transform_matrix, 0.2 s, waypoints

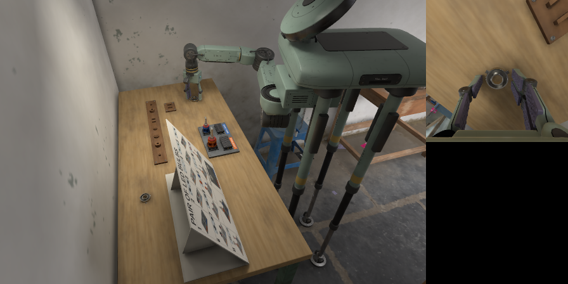R 593 -348 905, 0 0 -100, 93 -38 0, 58. Base. Camera 456 909 1657, 3 -76 -65, -100 -1 -3
matrix: 0.377 0.926 0.000 0.593 0.926 -0.377 0.002 -0.348 0.002 0.000 -1.000 0.905; gripper: 0.058
base: 0.000 0.000 0.000

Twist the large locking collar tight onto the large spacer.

matrix: 0.377 0.926 0.001 0.593 0.926 -0.377 0.002 -0.348 0.002 0.000 -1.000 0.903
